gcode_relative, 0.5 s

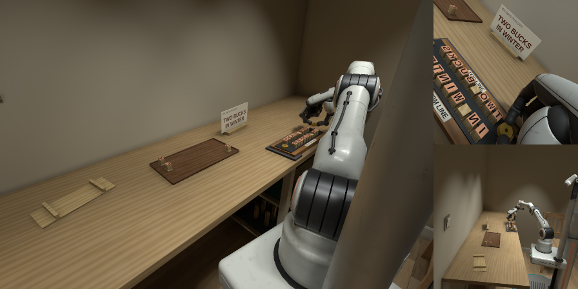R 479 -582 849, 0 0 -100, 86 51 0, 8, tips 25 47 154, 25 87 156, 9 64 89, -14 61 79, -31 59 72. Base. Camera -101 355 1264, 75 -48 -46, -54 -84 -2

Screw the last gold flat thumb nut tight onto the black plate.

G91 G1 X0.4 Y-7.7 Z-1.6 A0.4 B-0.1 C1.0 S0.0
